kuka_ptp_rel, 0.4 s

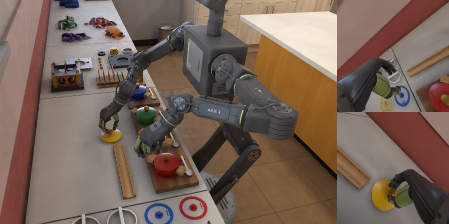R joints 47 31 -73 105 21 -73 64, 474 -67 44, -1 1 -100, 99 16 -1, 19, tips 13 28 124, 24 63 125, 6 62 125, -10 43 56, -22 41 51. L joints 29 92 -32 134 61 -61 51, 384 337 228, -1 0 -100, -100 1 1, 42, tips 15 -18 124, 24 -75 125, 6 -76 125, -10 -40 66, -21 -39 60. Torso joints 456. Base. Camera 599 1097 936, -28 -78 -56, -95 31 4

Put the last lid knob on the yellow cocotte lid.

R: PTP_REL {A1 -3.97, A2 -12.31, A3 4.97, A4 -6.42, A5 -11.31, A6 -24.87, A7 23.41}
R: GRIP(3.7)
R: SET_thumb({thumb_x 0.9, thumb_y 0.3, thumb_z 0.7})
L: PTP_REL {A1 0.03, A2 -0.07, A3 0.04, A4 0.06, A5 -0.04, A6 -0.13, A7 0.05}
